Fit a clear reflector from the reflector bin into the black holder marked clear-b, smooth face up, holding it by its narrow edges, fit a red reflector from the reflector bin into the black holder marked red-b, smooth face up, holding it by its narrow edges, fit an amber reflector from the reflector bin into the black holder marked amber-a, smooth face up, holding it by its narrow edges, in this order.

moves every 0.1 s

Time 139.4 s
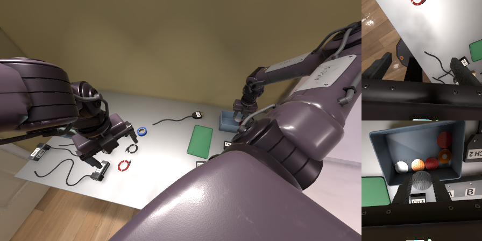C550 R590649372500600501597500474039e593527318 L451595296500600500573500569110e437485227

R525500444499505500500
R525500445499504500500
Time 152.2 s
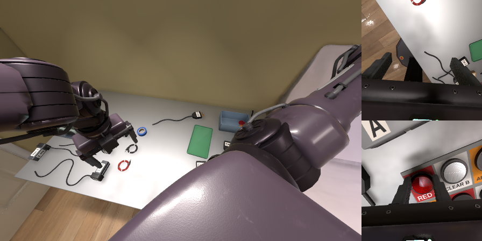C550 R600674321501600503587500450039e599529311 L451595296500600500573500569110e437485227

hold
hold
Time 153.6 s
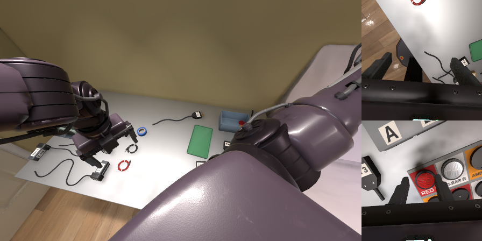C550 R599665325501600503586500449047e599523307 L451595296500600500573500569110e436485227

R491465528500503500500
R492469529499503500500
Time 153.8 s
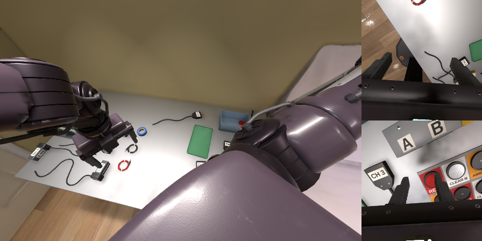C550 R597657332501600503585500447047e598517304 L451595296500600500573500569110e437485228

R494477522499502500500
R497486513
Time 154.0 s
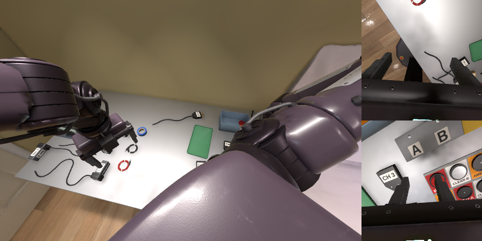C550 R597653336502600502584500446047e597515302 L451595296500600500573500569110e437485227

hold
hold
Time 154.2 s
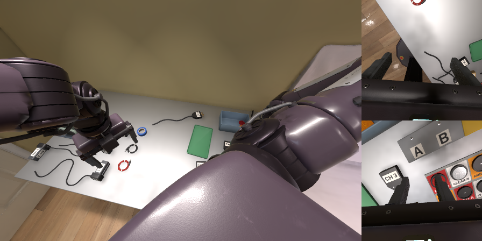C550 R596652337501600502584500446047e597514302 L451595296500600500573500569110e437485227

hold
hold
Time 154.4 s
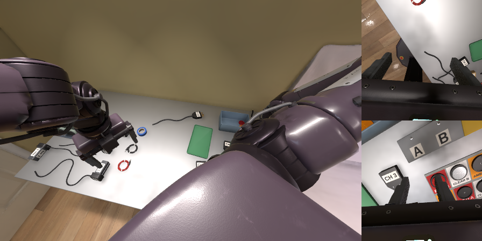C550 R596652337501600502584500446047e597514302 L451595296500600500573500569110e437485227

R497499506500501500500
R495499516
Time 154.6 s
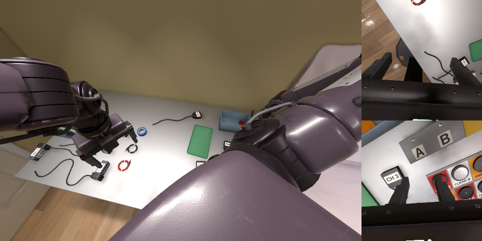C550 R596652339501600502584500446047e597515302 L451595296500600500573500569110e437485228

R492499529500502501500
R490499540500503501500
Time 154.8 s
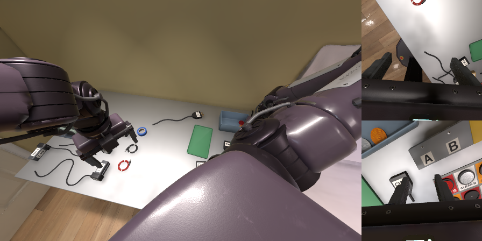C550 R594652347501600502583500444047e597517304 L451595296500600500573500569110e437485228

R488499547500503500500
R487499549499504500500
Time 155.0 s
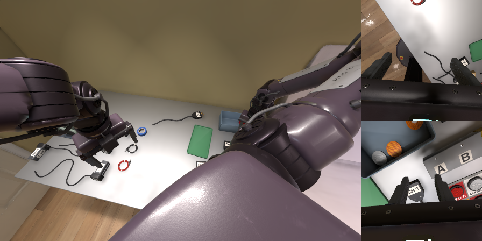C550 R591652358501600501582500442047e597521308 L451595296500600500573500569110e437485227

R487499548499504500500
R488499544500503500500
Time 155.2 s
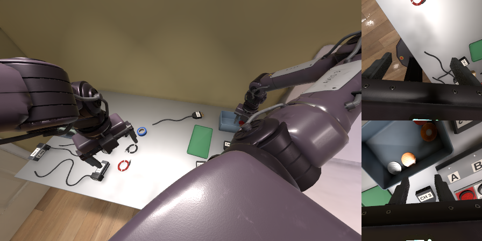C550 R588652368500600500580500440047e597527313 L451595296500600500573500569110e437485227

R491499532500502500500
R494498519
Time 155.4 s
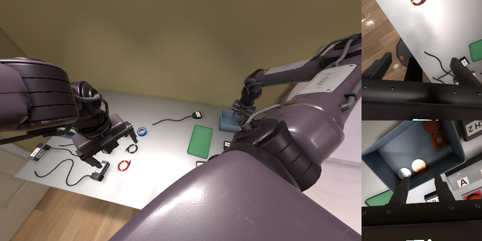C550 R587652375500600500579500439047e596532317 L451595296500600500573500569110e437485227

R497498508
R500499501501500500500
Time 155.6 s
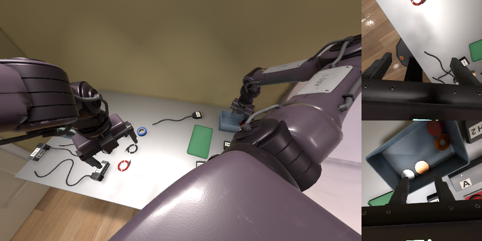C550 R586652376500600500579500439047e595534318 L451595296500600500573500569110e437485227

hold
R500499499
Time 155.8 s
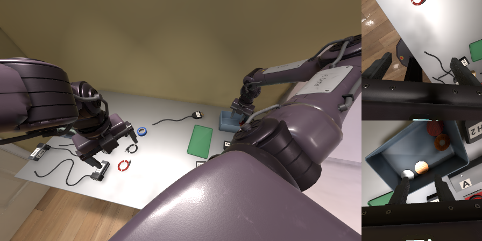C550 R586652376500600500579500438047e595534318 L451595296500600500573500569110e437485227

hold
hold
R500499499
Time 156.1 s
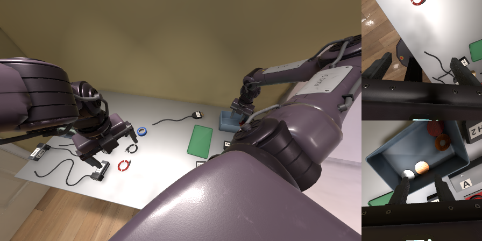C550 R586652376500600500579500438047e595534318 L451595296500600500573500569110e437485227

hold
R500498499
hold
